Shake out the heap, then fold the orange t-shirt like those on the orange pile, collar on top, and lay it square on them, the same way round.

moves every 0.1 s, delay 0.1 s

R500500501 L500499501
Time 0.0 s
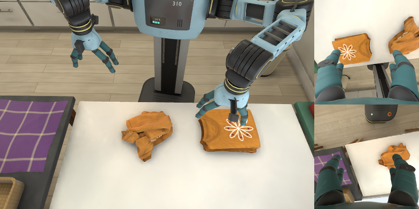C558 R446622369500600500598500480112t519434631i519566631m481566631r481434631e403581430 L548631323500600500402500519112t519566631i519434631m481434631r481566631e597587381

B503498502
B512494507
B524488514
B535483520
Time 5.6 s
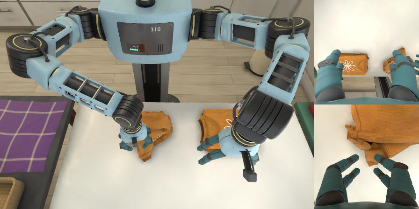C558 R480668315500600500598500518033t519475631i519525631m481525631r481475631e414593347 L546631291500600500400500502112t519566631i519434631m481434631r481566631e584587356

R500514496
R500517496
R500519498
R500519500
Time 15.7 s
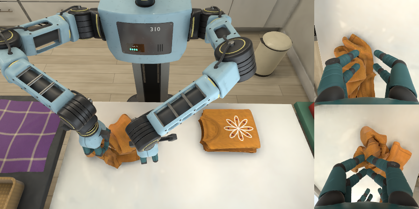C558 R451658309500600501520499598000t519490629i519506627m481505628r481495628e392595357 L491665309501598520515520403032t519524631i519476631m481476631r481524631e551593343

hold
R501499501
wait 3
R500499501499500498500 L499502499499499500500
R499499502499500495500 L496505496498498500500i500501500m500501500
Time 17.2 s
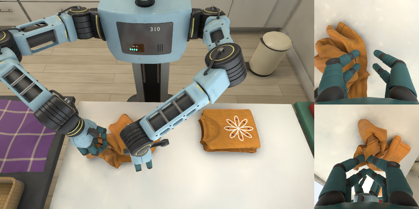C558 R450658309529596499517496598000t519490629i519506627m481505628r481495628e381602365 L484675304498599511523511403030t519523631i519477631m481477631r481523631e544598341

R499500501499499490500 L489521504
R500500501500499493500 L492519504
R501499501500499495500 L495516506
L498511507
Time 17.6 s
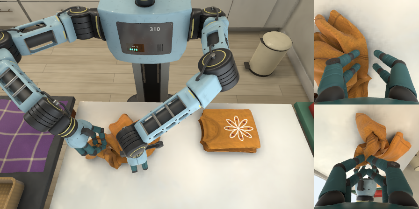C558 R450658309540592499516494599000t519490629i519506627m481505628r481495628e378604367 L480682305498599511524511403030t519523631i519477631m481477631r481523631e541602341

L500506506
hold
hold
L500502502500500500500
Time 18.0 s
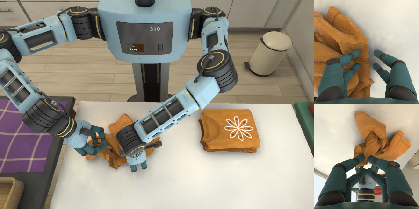C558 R450658309541591499515494599000t519490629i519506627m481505628r481495628e378604368 L480684307498599510524510403030t519523631i519477631m481477631r481523631e541602341

hold
hold
L501501502r500501500
hold
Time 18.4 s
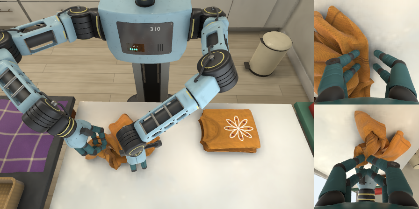C558 R450658309541591499515494599000t519490629i519506627m481505628r481495628e378604368 L480684307498600509524510403030t519523631i519477631m481477631r481523631e541602341

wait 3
Lt500497500i500503500m500503500r500497500
Lt500494499i500509498m500509498r500491498
Lt500488496i500518494m500518494r500482494
Lt500484494i500523491m500523491r500477491
Lt500502501i500496502m500496502r500504502
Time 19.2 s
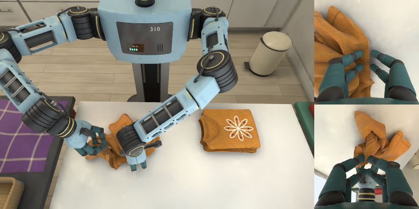C558 R450658309541591499515494599000t519490629i519506627m481505628r481495628e378604368 L480685307498599510524510403005t519512628i519491627m481491627r481509627e541602341

Lt500507503i500491504m500491504r500508504
Lt500504503i500495504m500497503r500503503
L501500501t500495499i500507498m500508498r500492498
Lt500488495i500519492m500519492r500481492
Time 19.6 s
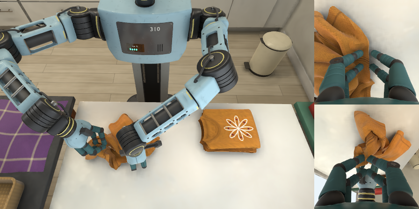C558 R450658309541591499515494599000t519490629i519506627m481505628r481495628e378604368 L480685307498599510524510403012t519515630i519487630m481488630r481513630e541602341

Lt500484493i500524488m500524488r500476488
L501500501t500489496i500516492m500516492r500484492
Lt500490496i500515492m500517491r500483491
L501500501t500487495i500519490m500521489r500479489
L501501501t500485493i500522487m500524486r500476486
Lt500484492i500524486m500525485r500475485
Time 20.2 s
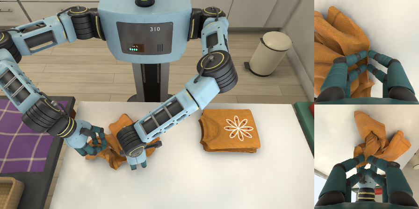C558 R450658309541591499515494599000t519490629i519506627m481505628r481495628e378604368 L480685307498599510524510403000t519510629i519494628m481493628r481508628e541603341

Lt500483491i500525484m500526483r500474483
hold
Lm500527483
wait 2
R501499501500500502500 L503494501499501500500e500494501
R501499501499499504500 L506487501498503500500
R501498501499498507500 L510477502497505500500r500473483
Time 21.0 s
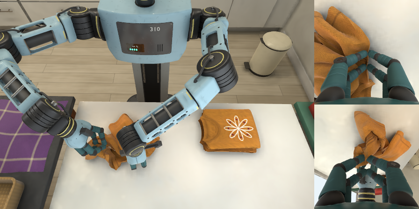C558 R450658309540592499515494599000t519490629i519506627m481505628r481495628e378604367 L480684307498600509522509403000t519510629i519494628m481493628r481508628e541601341

R502497501499497509500 L514468503496506500500
R502495501498497512500 L516461503495507500500
R503494502497497513500 L517457503495508499500
R503493502496496514500 L518455504494509499500
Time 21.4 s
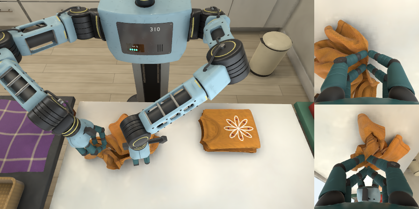C558 R450657309528596499512498599000t519490629i519506627m481505628r481495628e381601365 L485672307499600504515504401000t519510629i519494628m481493629r481508628e548592343

R504491503496496515500 L518454505494509499500
R504490503496496515500 L518454505494508499500
R505488504495496515500 L517454505494508499500
R505487504495496514500 L515454505494508499500
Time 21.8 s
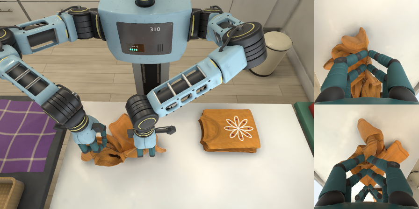C558 R451654309511599495507504600000t519490629i519506627m481505628r481495628e386596361 L491656308499600496505496400000t519510629i519495628m481493629r481508628e556583347

R504484504494496513500e514482495 L513454505493508499500
R503479504492497509500e508482500 L510453505491505499500
R503472504490499505500 L508453504489502499500
R503464505488500502500 L506452504488501500500
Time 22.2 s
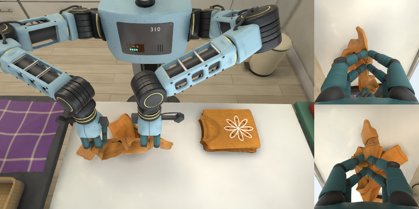C558 R452647310500599486503514599000t519490629i519506627m481505628r481495628e389590361 L495640309499599486498486401000t519510629i519495628m481493629r481508629e562574353

R502457505487500500500 L506452505488500500500e509477521
R502450504487500500500 L506452504488500500500
R502445504487500500500 L505452504487500500500
R503443503487500500500 L504452504487500500500
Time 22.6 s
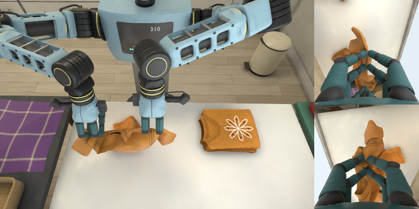C558 R452631311499596471503529596000t519490629i519506627m481505628r481495628e387585366 L496624310499596471498471404000t519510629i519495628m481493629r481508629e565567360

R502444503487500501500 L504452503487500500500
R502446503487500501500e502481512 L504452503487500500500
R501449502487500501500e501482513 L504452501486500500500
R501451501486500500500e501484513 L504452500486500500500
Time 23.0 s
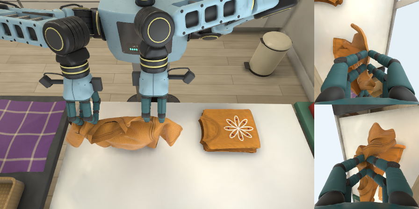C558 R453613311499590457502543590000t519490629i519506627m481505628r481495628e387579370 L498607310499590457498457410000t519510629i519495627m481493629r481508629e567562367

R500452500485500500500e501486512 L503453499485500500500
R499452498485500500500 L502453498485500500500
R499453497485500501500 L502453497485500500500t500482491
R499453496485500501500 L502453496485500500500
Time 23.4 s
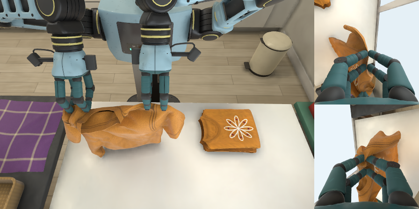C558 R452596310499582442502558582000t519490629i519506627m481505628r481495628e388574374 L498591309499581442498442419000t519510629i519495627m481493628r481508629e568558373

R499453494484500501500 L502453495484500500500e497489515
R499453493484500500500 L502453494484500500500e496490515
R499453492484500500500 L501453493484500501500e496494508
R499455492485500500500 L500455493485500501500e497498501
